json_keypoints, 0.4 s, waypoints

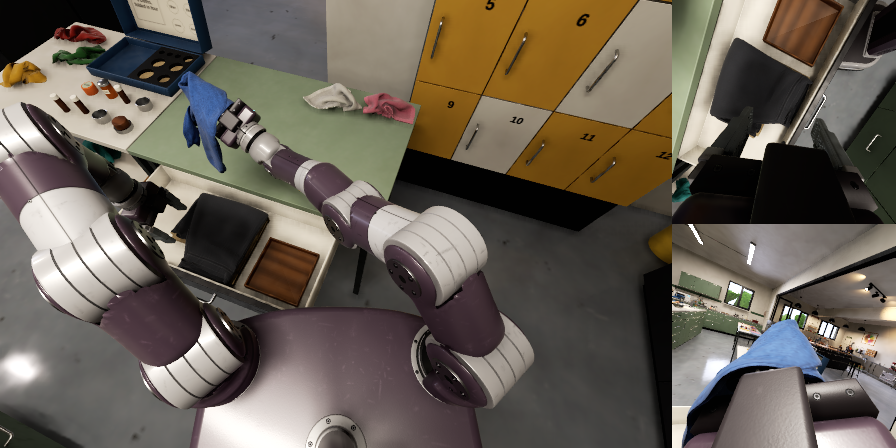R 587 294 533, 54 76 37, 59 -65 47, 7. L 401 420 294, 5 -25 -97, -99 8 -7, 85. Base. Head 0 60. Camera 10 3 969, 50 0 -87, 0 -100 0
{"right": {"points": [522.4, 203.1, 488.7, 578.6, 303.1, 526.6, 594.8, 285.3, 539.6]}, "left": {"points": [395.1, 450.1, 410.2, 349.0, 424.2, 290.3, 453.2, 415.3, 298.0]}, "base": [0.0, 0.0, 0.000], "head": [-0.002, 1.048]}

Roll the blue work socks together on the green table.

{"right": {"points": [522.1, 202.9, 488.7, 578.2, 303.0, 526.6, 594.6, 285.0, 539.7]}, "left": {"points": [403.9, 420.8, 488.9, 366.9, 425.4, 362.8, 471.8, 405.1, 377.3]}, "base": [0.2, 0.0, 0.000]}
